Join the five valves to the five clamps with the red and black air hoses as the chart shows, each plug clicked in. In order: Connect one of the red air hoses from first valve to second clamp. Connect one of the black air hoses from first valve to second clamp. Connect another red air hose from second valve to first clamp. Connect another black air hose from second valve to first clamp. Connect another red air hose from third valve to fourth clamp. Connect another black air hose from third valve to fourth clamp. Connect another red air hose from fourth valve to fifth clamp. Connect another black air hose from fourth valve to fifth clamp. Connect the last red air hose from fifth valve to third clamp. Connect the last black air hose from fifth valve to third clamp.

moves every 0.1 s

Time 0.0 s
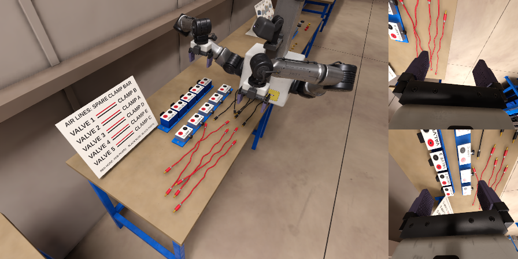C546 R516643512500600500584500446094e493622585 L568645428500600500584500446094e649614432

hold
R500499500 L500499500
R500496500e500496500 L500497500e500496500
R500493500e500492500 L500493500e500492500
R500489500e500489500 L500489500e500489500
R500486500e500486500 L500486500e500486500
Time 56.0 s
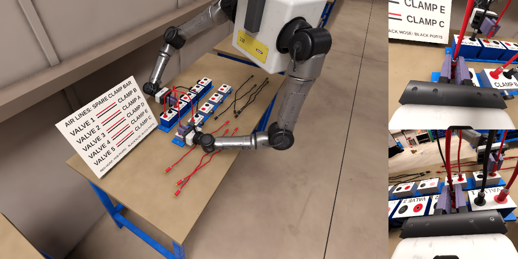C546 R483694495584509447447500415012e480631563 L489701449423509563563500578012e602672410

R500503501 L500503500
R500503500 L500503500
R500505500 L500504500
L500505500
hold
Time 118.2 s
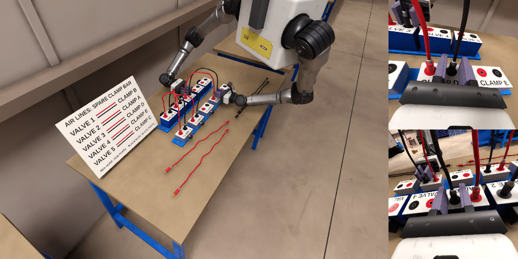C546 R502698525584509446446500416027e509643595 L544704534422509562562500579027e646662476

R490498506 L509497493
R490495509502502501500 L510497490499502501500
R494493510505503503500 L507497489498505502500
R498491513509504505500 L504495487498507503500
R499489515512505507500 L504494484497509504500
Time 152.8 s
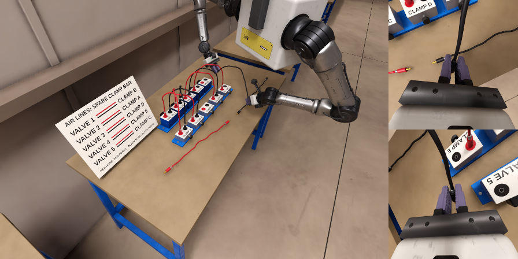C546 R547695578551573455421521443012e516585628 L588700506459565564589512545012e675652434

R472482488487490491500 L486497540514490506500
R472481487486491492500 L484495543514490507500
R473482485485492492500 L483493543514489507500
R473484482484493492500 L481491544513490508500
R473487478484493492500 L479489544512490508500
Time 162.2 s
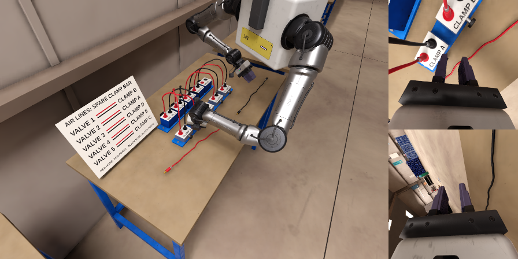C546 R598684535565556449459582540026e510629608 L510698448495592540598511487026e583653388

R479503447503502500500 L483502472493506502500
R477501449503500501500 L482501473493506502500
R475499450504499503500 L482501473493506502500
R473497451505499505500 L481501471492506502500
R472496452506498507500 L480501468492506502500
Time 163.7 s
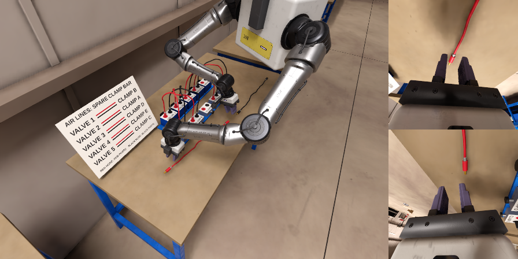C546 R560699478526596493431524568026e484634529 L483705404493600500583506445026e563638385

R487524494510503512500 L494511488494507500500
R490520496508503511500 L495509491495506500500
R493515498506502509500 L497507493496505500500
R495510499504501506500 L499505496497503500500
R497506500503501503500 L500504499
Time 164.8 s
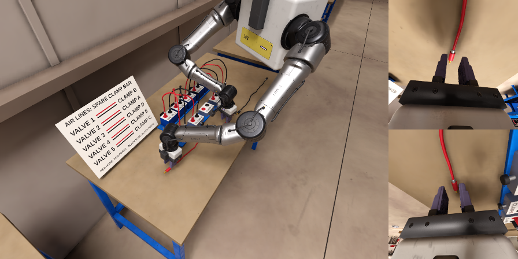C546 R555710476507599507432500573026e489637519 L481710400493599492577500436026e560638388

R502506503500499500500 L497507498500502500500
R504513506500497500500 L496514496500504500500
R503519505 L497519498500504500500
R501520502 L499520499
R500516500 L500516500
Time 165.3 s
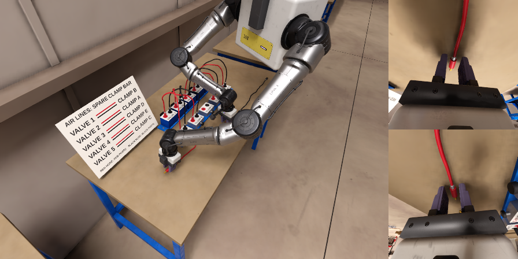C546 R556718478507599507430500572026e491640520 L479718399493599493574500432026e557639393

R500511500 L500511500
R500507499 L500507500
R500504500 L500504500
R500502500
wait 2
R500501500500500500474 L500502500500500500474
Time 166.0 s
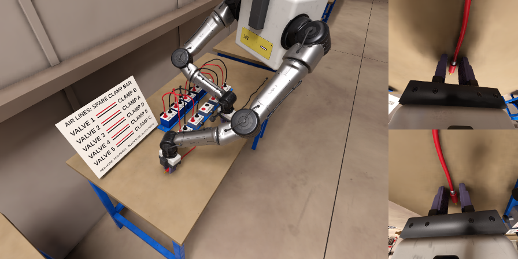C546 R556720478507599507430500572026e493642520 L479720399493599493574500432027e557640395

hold
hold
hold
hold
hold
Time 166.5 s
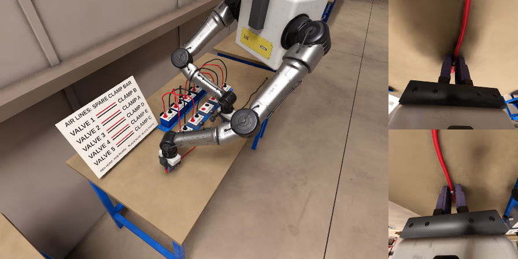C546 R555720478507600507430500572013e493642520 L479720398493599493574500432013e556640395

L501502500
hold
R501497501 L501499500
R501491501 L501493500
R497485499499498500500 L501486497501498500500
R491481496496495499500 L501482492504496499500e503491486
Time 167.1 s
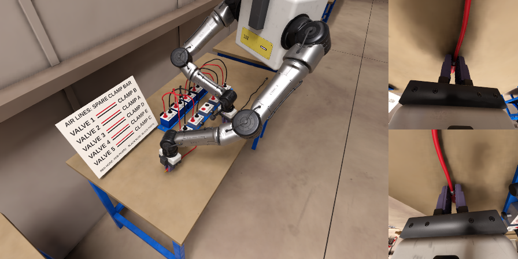C546 R555717478507600506429500571013e491640520 L480717398493600493574501433013e558640393

R483477495494491500500 L504481486507493498500
R478473496492488501500 L509479480509490498500
R475470496490487502500 L516479474511489497500
R472469497489486503500 L524479468512488495500
R472470497488486504500 L531481465513487494500
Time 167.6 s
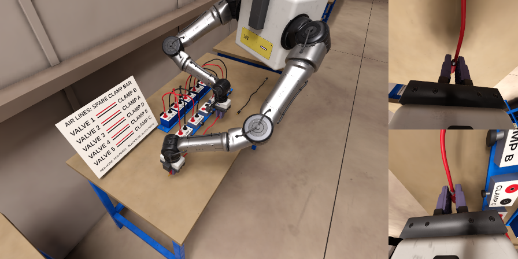C546 R544702476505600492416509554013e480626524 L486706386498600509585507448013e565635381

R475472497488486504500 L537483467513487493500
R480474496487487504500 L542486472514488493500
R485475495486487503500 L544488479514490492500e534495478
R492478495485488502500 L544491488515492492500e532496481
R500480495485488501500 L543493497515494492500
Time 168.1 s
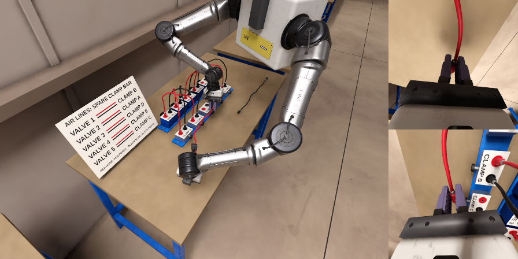C546 R534688473504595468405513529013e472613534 L508699373506594534595505468013e583633369

R508483496484489500500 L542495506516496492500
R514485497484489498500 L540496513517498492500
R519488500484490496500 L538498521517500492500
R524490503484491495500 L536499528518501492500
R529493508484492493500 L534499534518501493500
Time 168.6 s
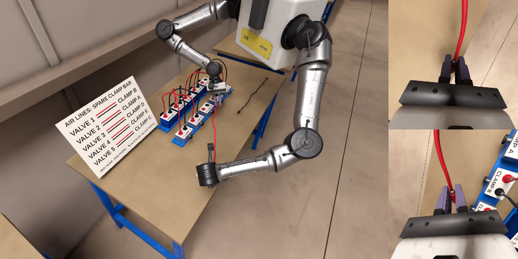C546 R542681473516581444403522505013e473616544 L529697382517577561596501472013e598636366

R533496513485493491500 L532500538518502493500
R537499520486494490500 L531500543519502494500
R541501527488495489500 L528500547519502494500e516511507
R543503533490495488500 L526499548518503494500
R542503537492496488500 L522499547517503495500
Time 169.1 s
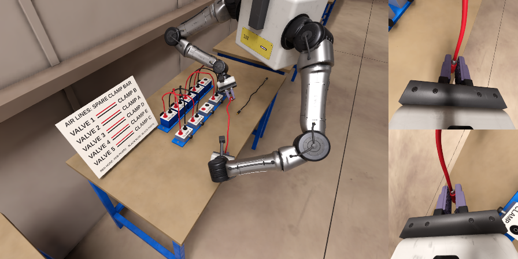C546 R562680484536561430409539487013e483631565 L545696405527551582595500469013e607642369

R541502540493497489500 L519499547516502496500
R540501542495497490500 L518498545515501496500
R539499543497497491500 L516497544514500496500
R537497543498497492500 L514496542513500496500
R535496545498496492500 L513496542512500497500
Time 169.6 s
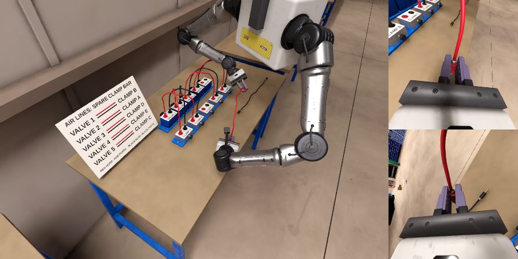C546 R583680506549548427418553479013e500637591 L554695428532525591594501467013e613650376

R533495547499496493500 L512496543511499497500
R530494549500495494500 L511496544511498497500
R527494550501494496500 L510496544510497497500
R520495552501493498500 L509496546509496497500
R512497555502492500500 L507497548508494497500
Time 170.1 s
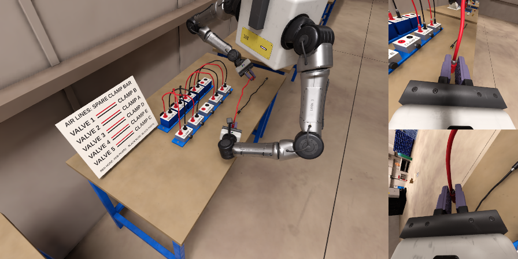C546 R598677533560543433425560471013e513626613 L560693452529506596596502471013e618657386

R502499556502491502500 L504498551506492498500
R491503555502491504500 L499499552504490498500
R479506552501490506500 L494499550502488499500
R469507547501490507500 L490499547501486499500
R461506541499490507500 L484499544499484500500
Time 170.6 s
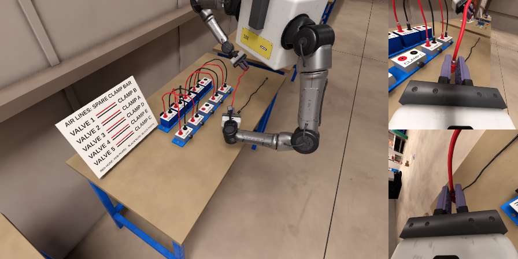C546 R591678561567550445426555460013e518599627 L558692479510498599599501490013e623665400

R457503534497491505500 L478496540498482501500
R454499527494492503500 L473493536498481501500
R454494520491492500500 L470490531499480501500e501508523
R454490513489493498500 L467488525500480501500e500507522
R454488508486494497500 L466486519500480501500e500507523
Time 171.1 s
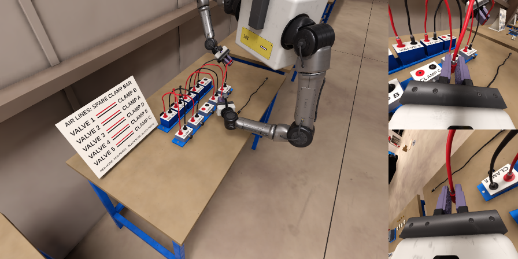C546 R567676575573546450432546443013e519581630 L544688498476500597597502524013e625670413

R455488503483495497500 L466488514500480500500
R455491498482496497500 L468490508500480500500
R453497493481496497500 L469495502499480500500
R452505489481497499500 L472501498499481499500
R453513484481497501500 L477508495498482497500
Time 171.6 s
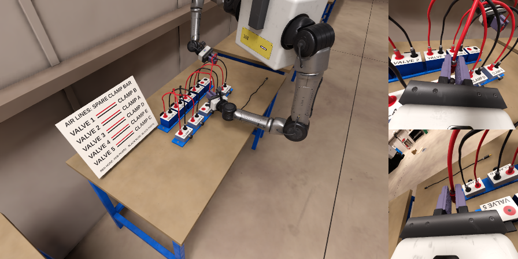C546 R542673573579526444438527426013e516586628 L528684501444501583583502556013e625673424

R458521479482498502500 L483514494497483496500
R466525474484498502500 L489518495497486496500
R475526472487498502500e480540478 L494519497497489496500
R483523475490499502500e482531479 L497516499498492497500
R489517480493499501500e488523484 L499513500498495498500
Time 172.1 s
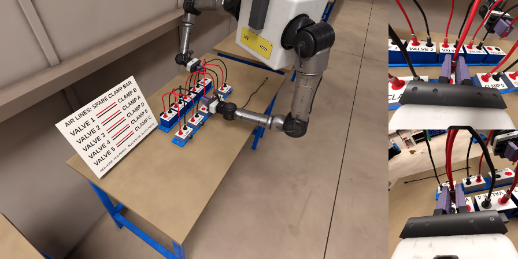C546 R525685561580512441441503420013e506606618 L522693500427509567568500574013e627674431

R495513488496499500500 L500510501499497498500
R498510495498500500500 L500509501
R500507499 L500507501
R500505500 L500504501
L500502500
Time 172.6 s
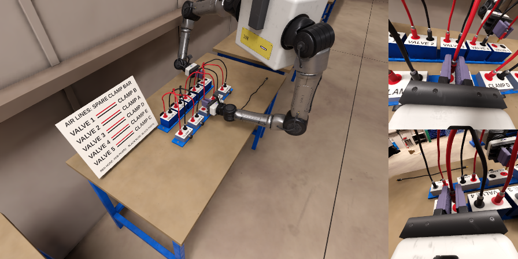C546 R524690558580510441441500419013e504611615 L522697500425510565566500576013e628674434

hold
hold
hold
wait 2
R500505500 L500506500500500501500
R500510501499500499500 L500511499501500502500
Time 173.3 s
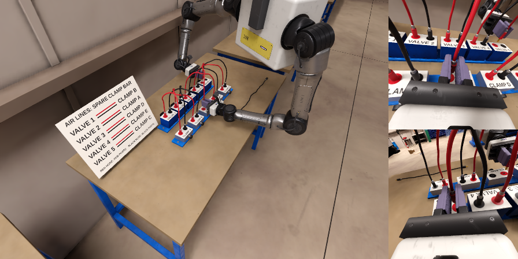C546 R524691558580510441441500419013e504612614 L522698500425510565566500575013e628674435

R500509501 L501509500
R500505500 L500506500
R499503499 L499503500
R499503500 L499503500
L501503500
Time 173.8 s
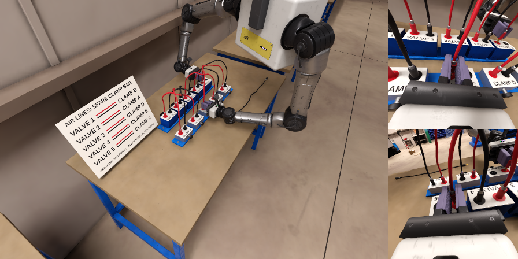C546 R523694558580509441441500419013e504615613 L522701500425508565566500575013e629674440

R501502500 L501503500
R500504500 L500503500
R500505500 L500504500
L500504500
R500502501501500501500
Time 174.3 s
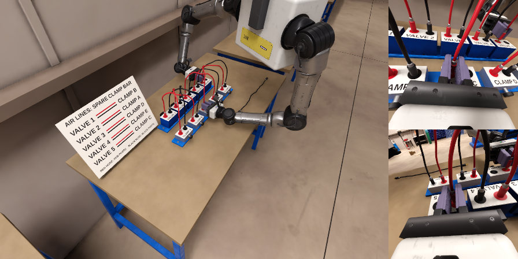C546 R523695558581508441441500419013e504616612 L522702500425508565566500575013e630674442

hold
hold
L500502500499500499500
R500502501
R500504500 L501504499
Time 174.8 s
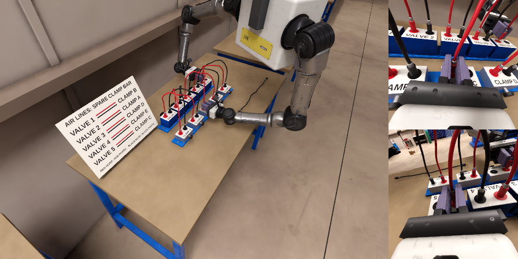C546 R523695558581509441441500419013e504616612 L522702500425509566566500575013e629674441

R500506500 L501507499
R500507500501500501500 L501509499
R500508501 L501509498
R501509501 L501510498
R501510501502500502500 L501511498498499498500
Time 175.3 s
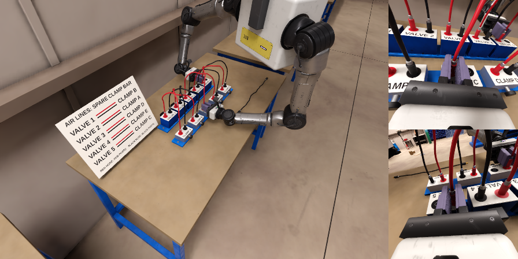C546 R524697558580509441441500419013e504618611 L522704500425508566566500575013e630674444

hold
L502507498
hold
hold
R500503500501500501500 L501503499499500499500
R500500500 L500500499
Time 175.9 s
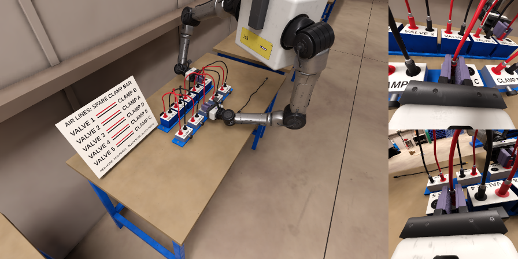C546 R523697558581508441441500419013e504618611 L522705500425508565566500575013e630674443

R500499500500500500500 L500500500500500500500
R500499500500500500500
hold
hold
R500500500
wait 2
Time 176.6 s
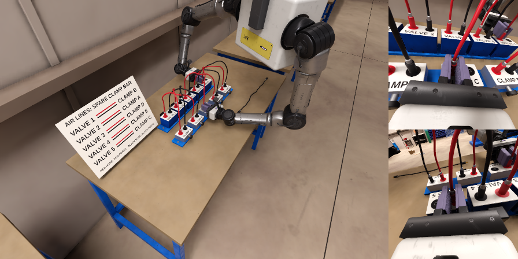C546 R524697558580509441441500419013e504618611 L522705500425508565566500575013e629674444

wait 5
R500500500500500500514 L500500500500500500514
hold
hold
hold
hold
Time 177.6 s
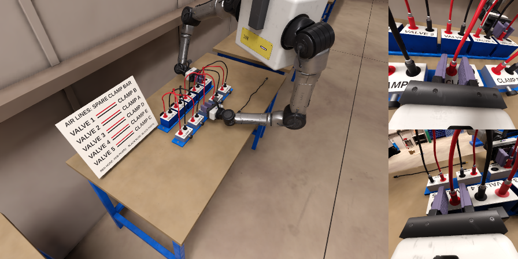C546 R524697558580509441441500419027e504618611 L522705500425508565566500575027e629674443

hold
R499500501 L501500498
R494498505 L506498494
R489496509 L511497491499501500500
R491495512502503503500 L511497494497503501500
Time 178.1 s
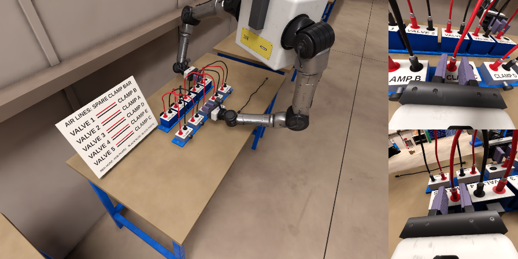C546 R521696560580510441441500419027e504617612 L525704497425509566566501575027e632674441

R496494515504507505500 L509497498495505502500
R502492520506509507500 L511496501493506503500
R507491523508510508500 L515496500491508503500
R516493525511510508500 L519496499489509504500
R523496526514510508500 L521496499488511505500
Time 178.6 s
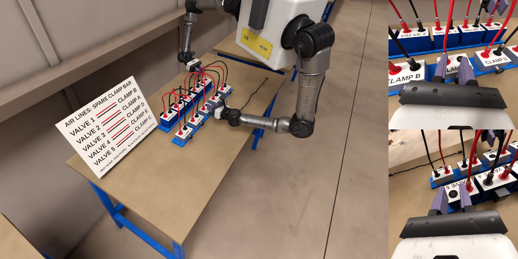C546 R525693572567530432428502431027e510603621 L532702497434516574575517564027e633672428

R533501523515509506500 L524497502488512504500
R542505518516508505500 L525497504488512503500
R549510512517507503500 L525499505488512502500
R552513508517506501500 L523501506488512502500
R553513503516505500500 L520502508488512501500
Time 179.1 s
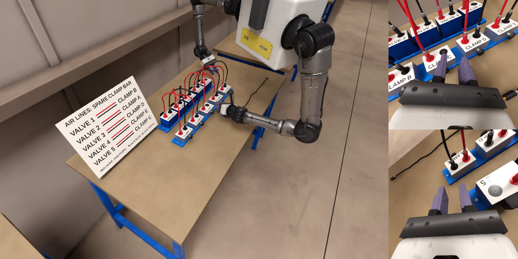C546 R549697579555554436419517444027e516593627 L545701499450531581586532540027e635670418

R554512501516504500500 L519503508487511500500
R554512499516504499500 L518503508486510498500
R554510498517504498500 L516501509485509498500
R552508498518504498500 L513498510484509498500
R551507499518504498500 L512497512484508498500
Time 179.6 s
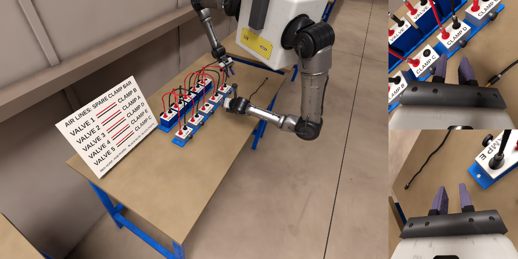C546 R577702578552570452416534458027e518600627 L554702504466554577592537514027e638670423

R550507498518504497500 L511495512483507498500e498504517
R550508495518505496500 L512493511482506497500
R548509492516507496500e513536494 L512493509482506497500
R548509491515508497500e520537494 L514494509482506498500
R548508490514511498500 L516495508482507498500
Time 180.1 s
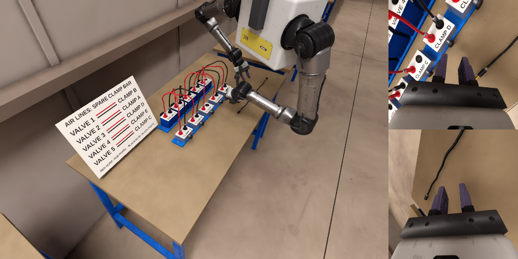C546 R603707575552579468415549482027e525617625 L561698510477578558594534492027e637672433

R547507493514512500500 L518498506483507498500
R543504499514512502500 L518500503484507498500
R541501504514512504500 L518503501484507498500
R537498510514512506500 L517505499485507497500
R534496514514512507500 L518507498485507497500
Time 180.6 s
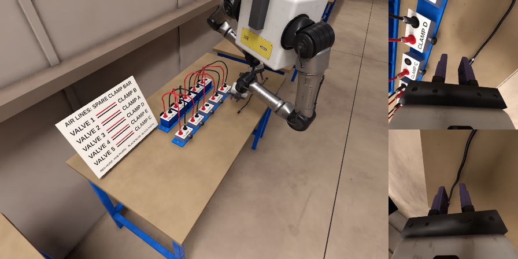C546 R625708576540589479411544514027e545627626 L570699510486592536592525471027e636673440

R530495517514511508500 L517508497485508498500e495501503
R528496518513510508500 L516509496485508498500e494501502
R524497519513510509500 L514510496486508498500e494501503
R520499521513510510500 L514511496486508498500e495501504
R516501521512510510500 L512511495486508499500e494502504
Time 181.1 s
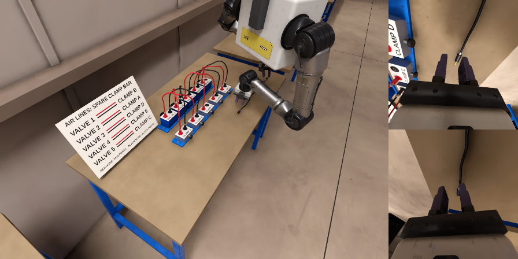C546 R638706587522597495411522540027e563627627 L578705508493599511587512453027e633673441

R512504518511509510500 L510511495486508499500e493502504
R508506514510508510500 L507510496488507499500
R505506511508507509500 L505509496490506500500
R502505508506505507500 L503506497493504500500
R501504504504503504500 L502504498495503500500
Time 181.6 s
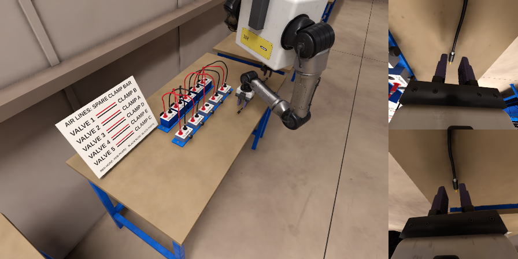C546 R642709593507599508415502553027e574627626 L581709506494600494582501442027e630674443

R500503502502502502500
L500501500
R500501500500500501500
hold
L500500500499500500500
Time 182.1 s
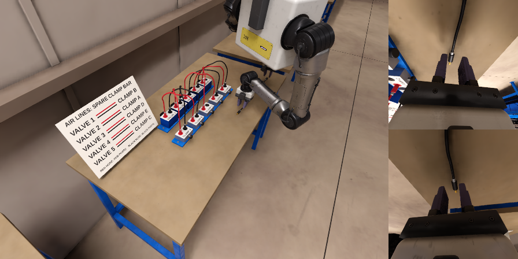C546 R642710593505599509416500554027e575628625 L581710506494599492581500442027e630674443

hold
L500500500500500500500
hold
R500501501 L499502499
R501507504500503500500 L495507496
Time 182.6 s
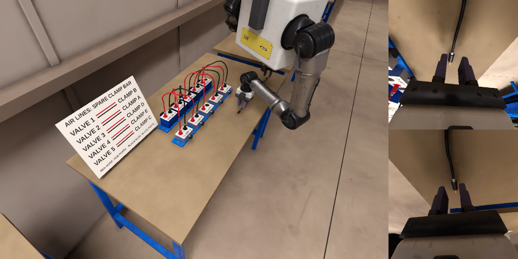C546 R642710594505599509416500554027e575628625 L581710506494599492581500441027e630674443

R501514505500505500500 L492513492
R501519503 L494519493
R500520501 L498520497
R500516500 L500516501e497500497
R501510500 L500511501
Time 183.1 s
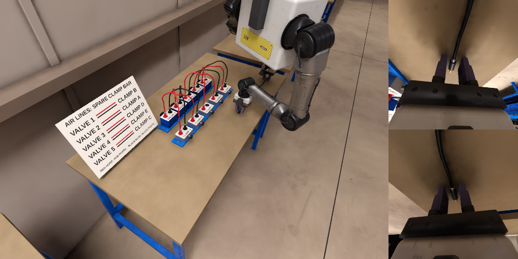C546 R642719595506600508418500557027e577631623 L579719504494599491581500442027e629674441

R500506500 L499507500
R500504500 L500504500
R500502500
hold
hold
R500502500500500500474 L501502500500500500474
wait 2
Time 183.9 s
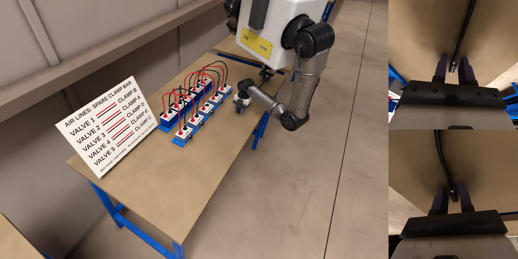C546 R642720595505600508418500557025e577632622 L579720504494599492581500442027e628674441

hold
hold
hold
R500500500 L499500501
R500495500 L499495501
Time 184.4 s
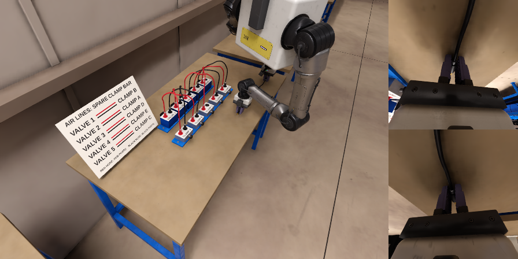C546 R642720595505600508418500557013e577632622 L579720504494599492581500442013e628674441

R499488501 L499488501501500500500
R494482503497498499500 L500485500503498497500
R488479505493496499500 L499485498506495495500
R480476506490494500500 L497484496509493493500
R475473506488492500500 L497482493511492492500
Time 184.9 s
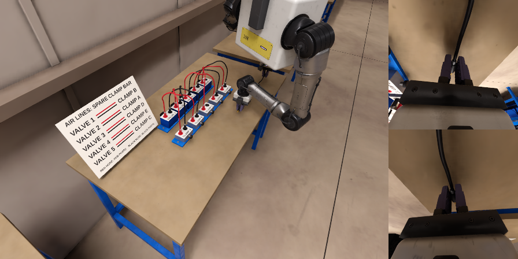C546 R637711597506600500415505553013e570625627 L579713503501600500585499447013e630674441

R468472504487490500500 L498480490513492492500e507499491
R461475502486489501500 L499481488514491492500e509498489
R456479498486488501500 L500483485514490492500
R452483495487487502500 L502485484514490492500
R450489491488487502500 L505489484514490493500
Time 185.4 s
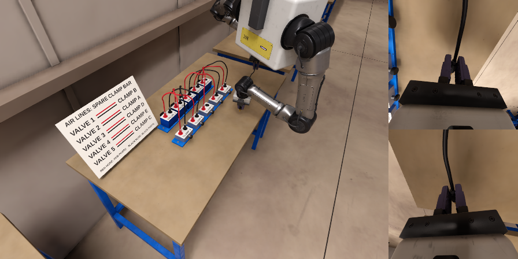C546 R616698597508597478406515531013e547612633 L578703497513596526592498462013e637672435

R448494488488486502500 L508493484514489493500
R448498485489485503500 L510495485514489494500
R448501484491484503500 L510496487514489494500
R451502483492483501500 L510498491514489495500
R454502484492483500500 L510499495514488496500
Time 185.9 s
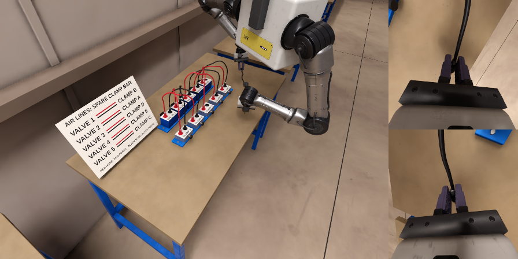C546 R589697589513592463401514500013e528599632 L583700489515583553598495480013e649667429

R460502486492483498500 L509499499514488497500
R464503489493482497500 L508499503513489497500
R469502491493483496500 L505499508513489498500
R474501494494484494500 L502499512513489499500
R482500498496487494500 L501499512510491500500
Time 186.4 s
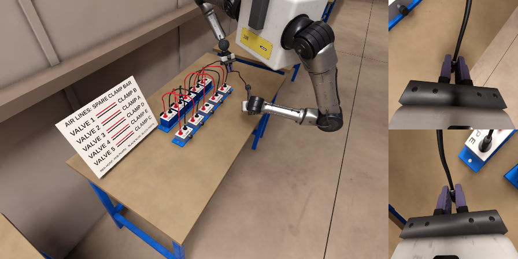C546 R571698583532585459407519468013e520591629 L586700492505567574600493500013e661662429

R487500500497490495500 L499499511507493501500
R489500500496492495500 L497499510506494501500
R488499501496492494500 L495498512507493501500
R485497504494490492500 L491496518510490502500
R483494508492488490500 L485493523512488504500
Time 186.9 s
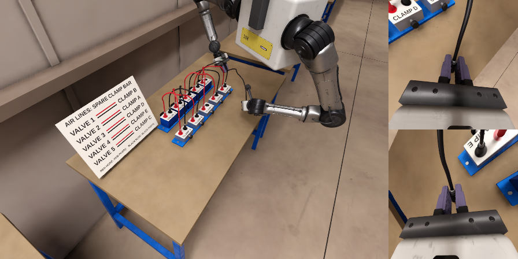C546 R564697584548577459417526450013e517588629 L584698499492555583599494513013e664660435

R482492510491489489500 L478491526512487505500
R481491509490490489500 L472488526512486507500
R480490507489493489500 L469487526511486507500
R479489505487495490500 L467486523511486507500
R477487501486496491500 L463486520510485508500
